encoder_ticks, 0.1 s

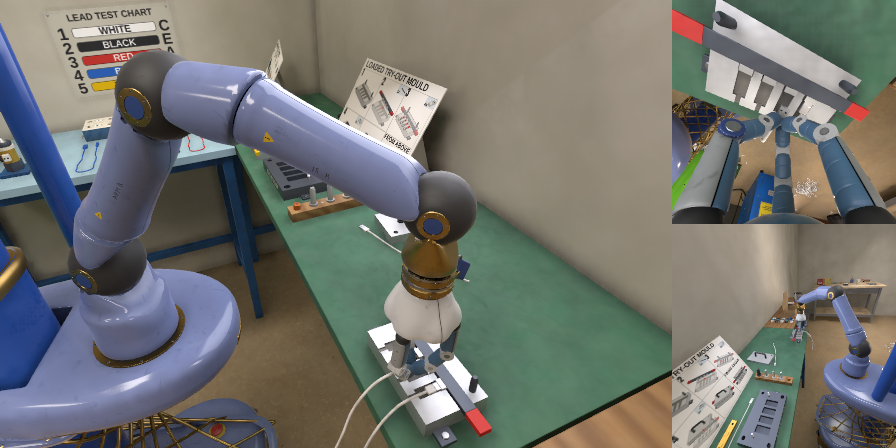R joints 24 30 -3 84 2 69 52, 513 -215 66, -3 2 -100, 20 -98 -2, 2, tips 0 -12 146, 2 4 145, -10 4 145. Torso joints 427. Base. Camera 387 -556 532, 7 83 -55, 99 -11 -4
2316,2386,2016,3000,2067,2829,2640,2,0,-12,146,2,4,145,-10,4,145,427,0,0,2048

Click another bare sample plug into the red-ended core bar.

2313,2394,2016,3003,2068,2816,2643,0,0,-2,141,-9,-5,137,3,-2,138,427,0,0,2048
